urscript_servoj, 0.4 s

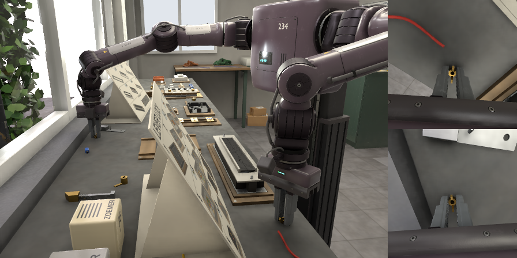R joints 92 31 -129 35 -66 32 39, 617 -435 835, 0 0 -100, -88 48 0, 12. L joints 107 71 -126 116 -69 -4 -36, 388 327 835, 0 0 -100, 20 -98 0, 12. Torso joints 701. Base. Camera 808 706 1191, -46 -84 -30, -88 48 -1
servoj([1.5984, 0.5448, -2.2573, 0.6120, -1.1605, 0.5518, 0.6735]) # right
rq_move(227) # right
servoj([1.8610, 1.2325, -2.2027, 2.0241, -1.2039, -0.0679, -0.6220]) # left
rq_move(228) # left
set_torso([0.701])
set_base([0.000, 0.000, 0.0000])

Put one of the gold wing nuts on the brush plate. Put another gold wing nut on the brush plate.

servoj([1.6670, 0.5935, -2.2266, 0.7111, -1.2092, 0.5015, 0.6816]) # right
rq_move(238) # right
servoj([1.9126, 1.2357, -2.1574, 2.0527, -1.2837, -0.0231, -0.5896]) # left
rq_move(240) # left
set_base([0.000, 0.000, -0.0002])
